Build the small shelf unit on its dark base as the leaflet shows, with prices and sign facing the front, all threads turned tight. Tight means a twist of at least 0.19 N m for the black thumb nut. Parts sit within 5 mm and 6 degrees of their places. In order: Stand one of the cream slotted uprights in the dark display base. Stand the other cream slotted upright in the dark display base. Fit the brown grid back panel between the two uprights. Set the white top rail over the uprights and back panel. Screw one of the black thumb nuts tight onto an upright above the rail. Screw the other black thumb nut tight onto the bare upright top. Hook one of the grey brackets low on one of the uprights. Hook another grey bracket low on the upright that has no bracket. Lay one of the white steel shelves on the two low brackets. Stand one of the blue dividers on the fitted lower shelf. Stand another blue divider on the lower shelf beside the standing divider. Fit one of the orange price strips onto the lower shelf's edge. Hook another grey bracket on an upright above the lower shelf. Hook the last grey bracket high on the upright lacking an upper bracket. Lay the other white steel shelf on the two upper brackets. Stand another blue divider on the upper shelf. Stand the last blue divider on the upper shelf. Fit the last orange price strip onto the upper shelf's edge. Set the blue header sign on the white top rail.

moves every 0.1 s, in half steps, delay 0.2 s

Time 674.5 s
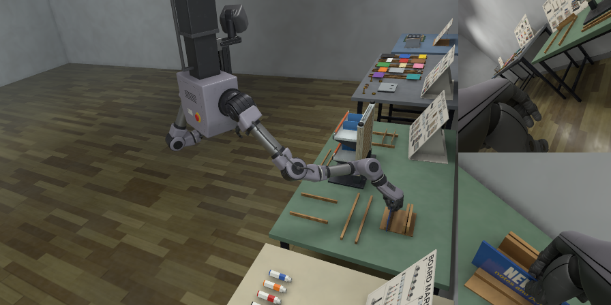C529 R652759558501600499587499451000t515540623i521552625m505552625r489540560l473538555e548705568 L499752754517596522411524461027t515474624i522432625m505433625r489460566l473462559e402720690

R500468500
R500474500i499484493r500501498l500501498
R500484500
hold
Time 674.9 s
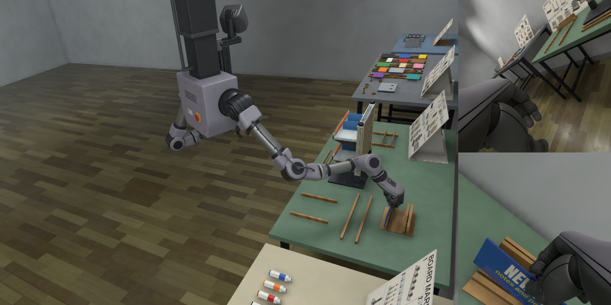C529 R652753558501600499587499451000t515541623i521553625m505552625r488541557l473539552e548704565 L499752754517596522411524461027t515474624i522432625m505433625r489460566l473462559e402719690

Rt504528486r500501499l500501499
hold
R502498502
R505486514
R508472529
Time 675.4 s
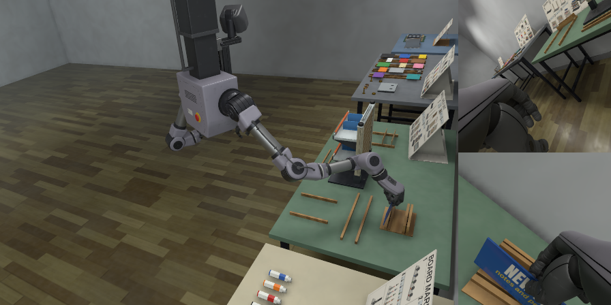C529 R652752558501600499587499451000t515541623i521553625m505551625r488543555l472540551e548703564 L499752754517596522411524461027t515474624i522432625m505433625r489460566l473462559e402720690

R511454545
R514442555500498502500
R516428565502496500500
R517424571
